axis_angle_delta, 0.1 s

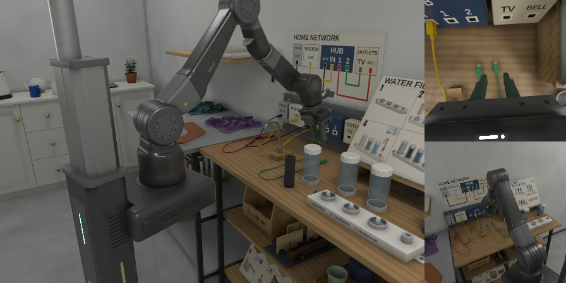R 662 -206 918, 34 -9 -94, -25 -97 0, 33. Base. Camera -503 -806 1344, 66 68 -33, 71 -71 -3

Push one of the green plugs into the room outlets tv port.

position: 1.3 -0.4 -2.9; rotation: -0.15 -0.20 0.97 3.2
base: 0.0 0.0 0.0
